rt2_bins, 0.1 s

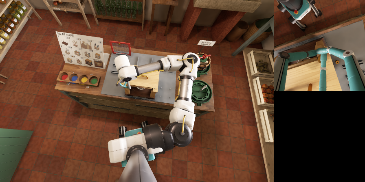R 434 -14 212, -1 1 -100, 94 34 0, 14, tips 0 -13 199, 9 -8 196, 14 4 191. Base. Camera 44 -14 1085, 35 -7 -93, -21 -98 0

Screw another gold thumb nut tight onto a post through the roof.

0 128 128 128 128 128 128 232 128 128 128 128 128 128 125 128 129 128 128 128
